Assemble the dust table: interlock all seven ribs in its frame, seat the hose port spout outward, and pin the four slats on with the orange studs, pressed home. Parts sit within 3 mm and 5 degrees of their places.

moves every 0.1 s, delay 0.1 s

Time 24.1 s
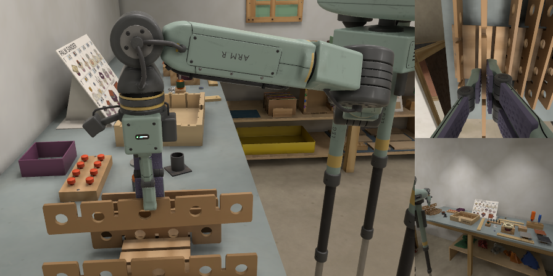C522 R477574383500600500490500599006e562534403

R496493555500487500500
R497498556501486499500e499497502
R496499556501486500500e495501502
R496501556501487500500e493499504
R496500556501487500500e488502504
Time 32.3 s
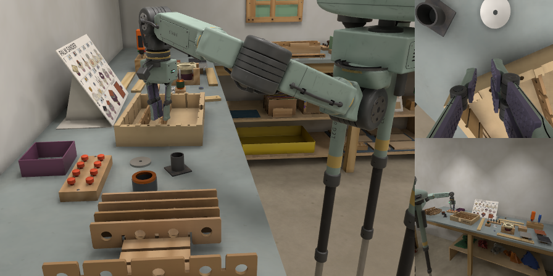C522 R468580498499600500412499548019e527535430

R504501445499513499500
R504500445499513500500e523511471
R504500444500513500500
R504501445500512500500
R503501445499512500500
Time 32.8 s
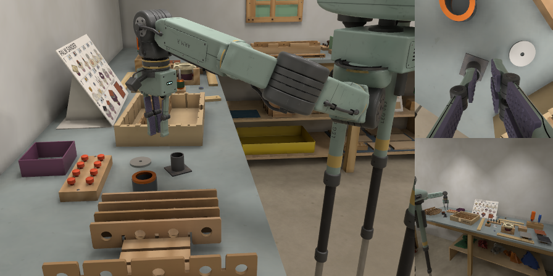C522 R471580468499600501426499567019e540540413

R503500444499513500500
R504500445499513500500
R504500444499513500500e525497487
R504500444500513500500e523494490
R504500446500513500500
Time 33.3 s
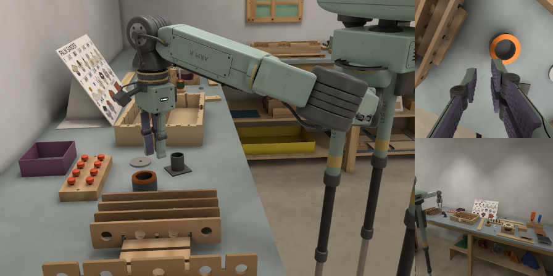C522 R473581438500600500443499582019e554543404

R504501444499512500500
R504501445499512500500
R504500445499513500500
R504500444499513500500e508498497
R504500444499513500500e506493499
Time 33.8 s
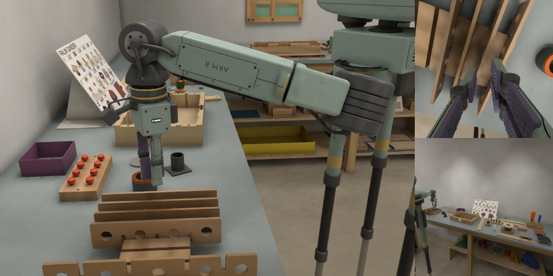C522 R475581408500600501464499593019e562544399

R504500446499513500500e502496500
R504501446499513500500
R503503448500512500500
R502505454499511500500
R502507467499508500500
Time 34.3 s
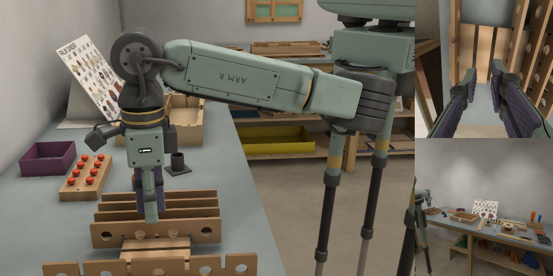C522 R477581379500600501487499599019e561544400

R501508479499505501500
R500507490
R499506497
R499504501
R500503501
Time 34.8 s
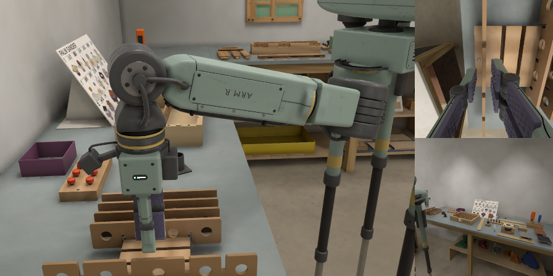C522 R478585368500600501495499600019e560546400

hold
hold
R499500500
hold
R500501500
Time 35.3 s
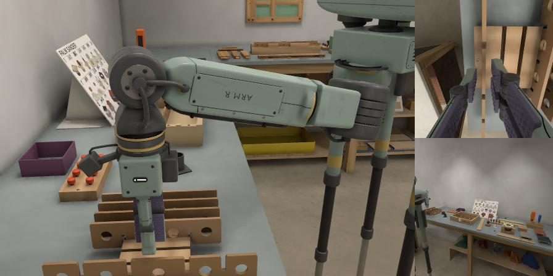C522 R478585369500600500495500600019e560546399

R500507500
R500514500
R500518501
R500517501
R500513500
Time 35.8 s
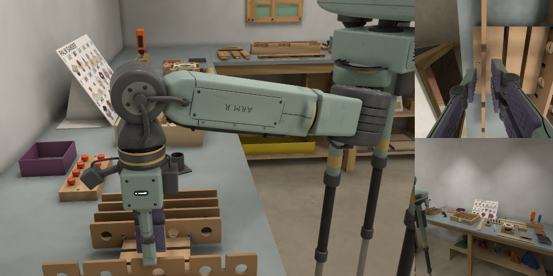C522 R478591369500600500495500600019e561549398

R500508500
R500505500
R500503500
hold
R500501500500501499481
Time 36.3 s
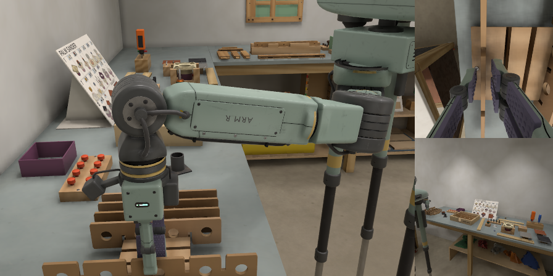C522 R478595369500600500495500600019e562551397

R500500500
R500500500500500500500
hold
hold
hold
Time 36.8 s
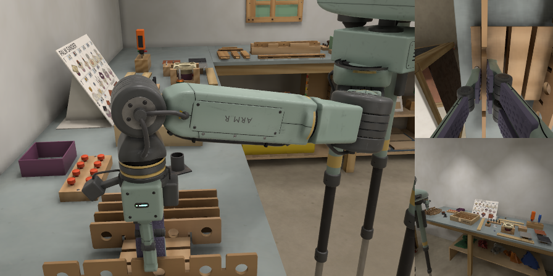C522 R478595369500600500495500600006e562551398

hold
hold
hold
hold
R500489500
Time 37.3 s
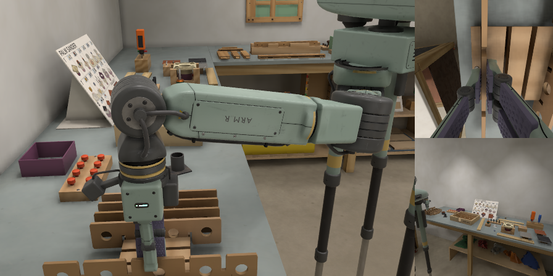C522 R478595369500600500495500600006e562551398

R500476500
R500460500
R500453504500501500500
R500457520500505500500
R500470538500509500500
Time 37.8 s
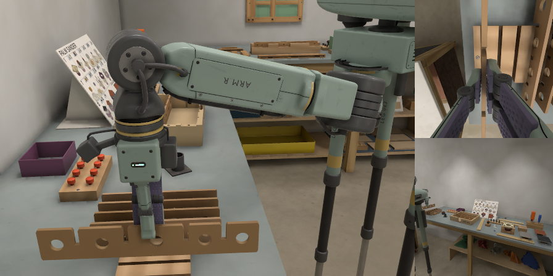C522 R478578370500600500496500600006e559544401

R500483549500512500500
R500493554500514499500
R500498556500514499500
R501500557501514500500
R501500555501514500500
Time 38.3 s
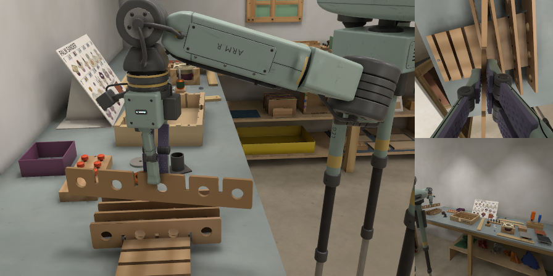C522 R478571394500600499517501598006e563538401

R500500557501514500500
R500500558501514500500
R500501557501514499500
R501500554501514499500
R500500555501514500500
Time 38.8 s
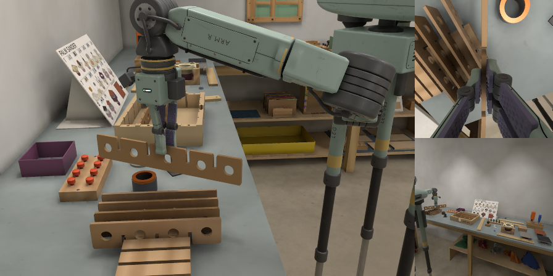C522 R478571427500600499544501590006e561537402

R500500556501514500500
R500500556501514500500
R500500556501514500500
R501500555501513500500
R501500555500514500500
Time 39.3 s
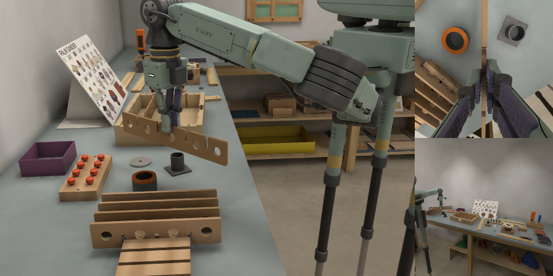C522 R478571456500600500566500575006e552536408

R500500556500514500500
R500500555501514500500
R501500556501514500500
R501500554500513500500
R500499555500513500500
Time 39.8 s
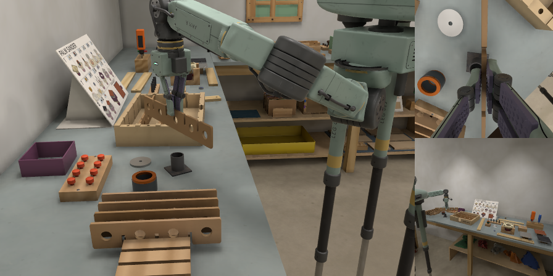C522 R479572486500600500583500556006e538534419

R500499555501514500500
R500500555501514500500e473502534
R501500556501514500500
R500500556500514501500
R500500554500514501500
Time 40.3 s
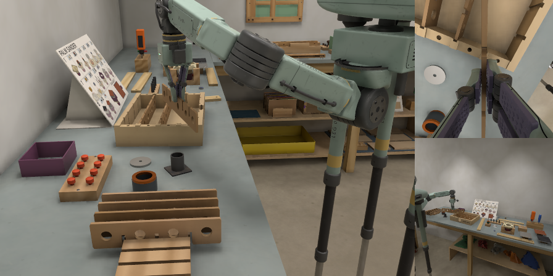C522 R479572516501600500594499533006e523533438

R501500554501514500500
R501500554501513500500
R501501554500513501500
R501503552500513501500
R500506545501511501500
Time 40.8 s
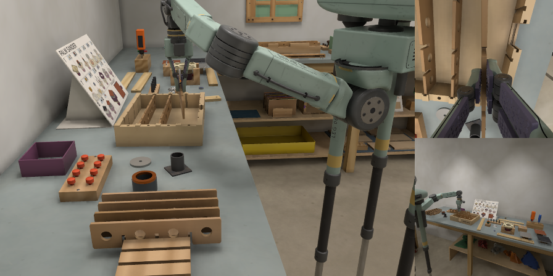C522 R479572545500600499600500509006e514533462

R500509532501508500500
R500510518501505500500
R500508507
R500507502
R499505500
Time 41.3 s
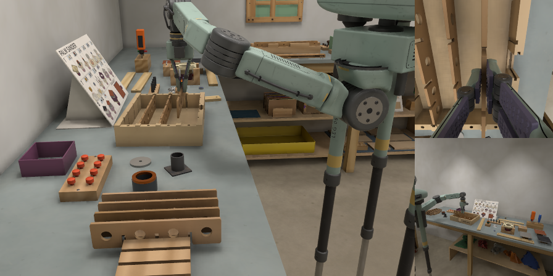C522 R479576557500600500600500498006e511536475

R499503499
hold
hold
hold
R500501501
R500503501501500500500
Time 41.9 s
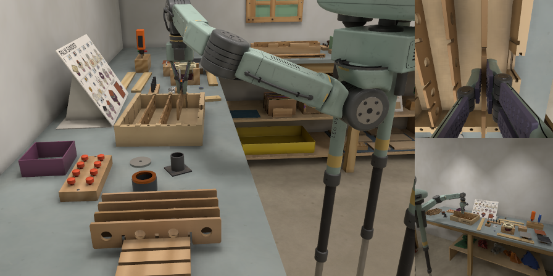C522 R479577557500600500600500498005e510536474

R500505500502500500500
R500506499502500500500
R501505498
R500504497
R499504497
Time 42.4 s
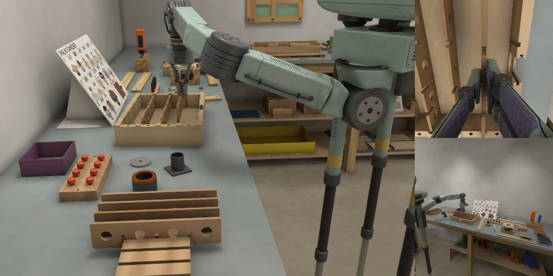C522 R479580557500600502600500497006e510537473

R499505497500499500500
R499506498499499500500
R500508498
R499510498498499499500
R499511499
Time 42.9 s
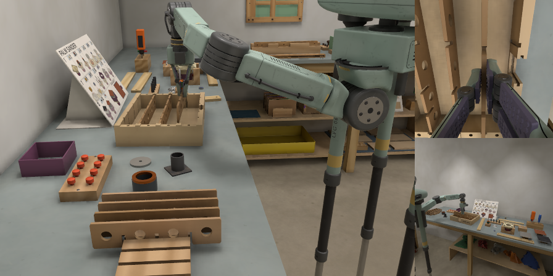C522 R479580557499600502600501498005e510538473

R499512499
hold
hold
R499507499
R500502499
R500498499
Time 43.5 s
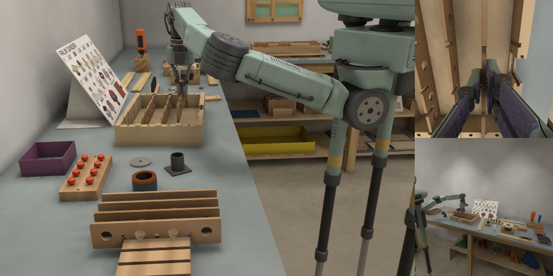C522 R479580557500600502600500498005e510538473

R500494500
R501491501
R500494500
R500497500
R500498500
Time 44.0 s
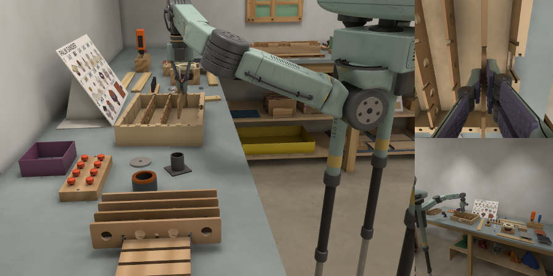C522 R479578557500600500600500498005e510536475

hold
hold
hold
R499502500502500500500
R499504501504500500500
R500506500504500500500
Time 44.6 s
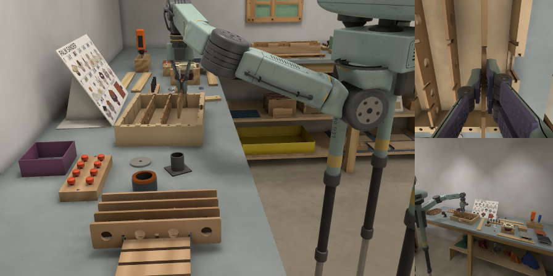C522 R479577557500600501600500498005e510536474

R500507499
R500505498501500500500
R500503497
R500502498
R500503500499500500500
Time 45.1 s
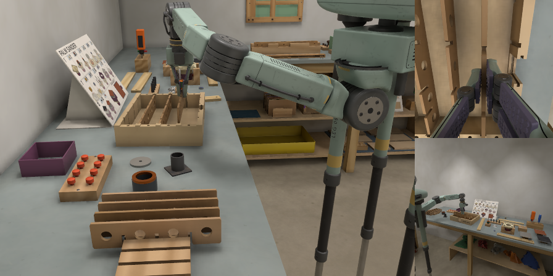C522 R479580556500600505600500499005e510538471

R500504501498500500500
R500505502
R500505501499500500500
R500505501499500500500
hold
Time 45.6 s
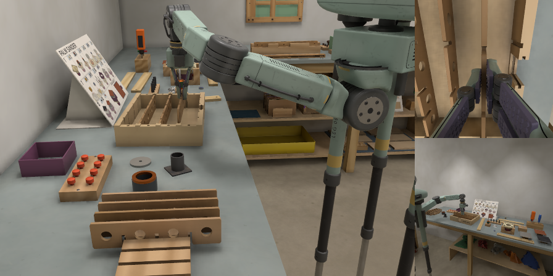C522 R479582557500600503600500498005e510539472

hold
hold
R500503501
R500508500
R500516500
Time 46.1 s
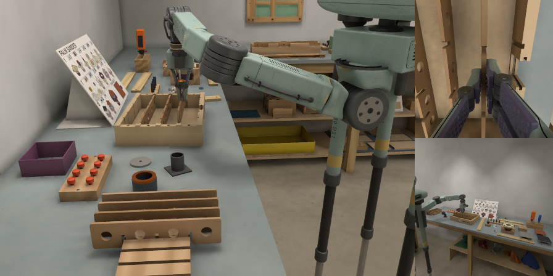C522 R479584557500600502600500498005e509539472

R500520500
R500519501
R500516501
R500512501
R500509500
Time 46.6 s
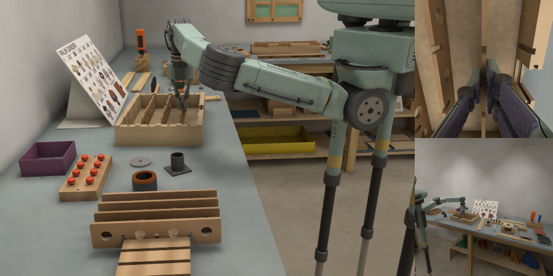C522 R479593557500600502600500498005e508543471

hold
hold
R500502501500500500510
hold
R500501500
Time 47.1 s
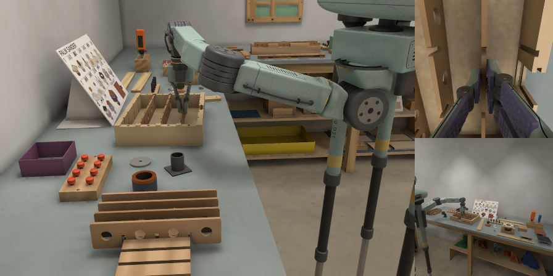C522 R479595557500600502600500498010e508544471

hold
hold
hold
R500489500
R500478498500499500500
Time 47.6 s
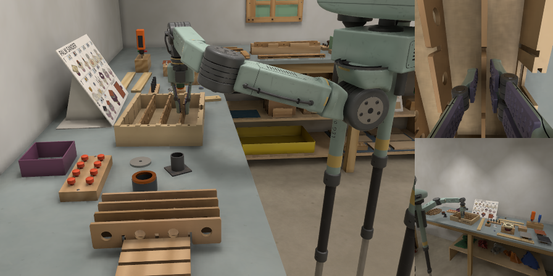C522 R479594557500600502600500498016e508544471

R501469487500495500503
R501468472499491500500
R501477458499486500500
R501487449500483500500
R501496446500482500500
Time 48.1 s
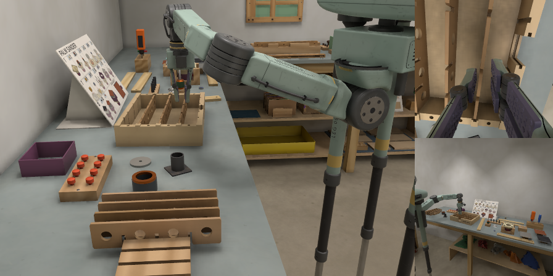C522 R480581543499600502599500515019e512537462

R501499446500481499500
R501501444499481499500
R501501444499481499500
R501501444499481499500e524502459
R501500446499481499500
